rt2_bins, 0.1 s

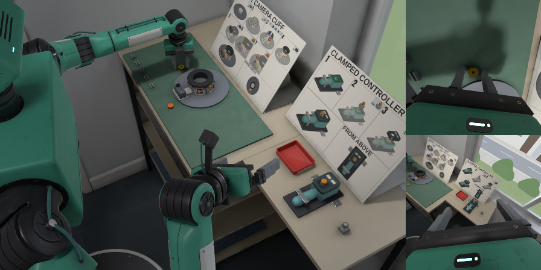R 498 -174 1315, 70 54 -48, 72 -56 42, 110. L 511 672 887, 1 1 -100, 99 -14 1, 40. Base. Camera 310 -667 2023, 13 64 -76, 97 -25 -4

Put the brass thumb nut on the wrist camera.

0 128 128 128 128 128 128 0 128 128 128 128 128 128 162 128 128 128
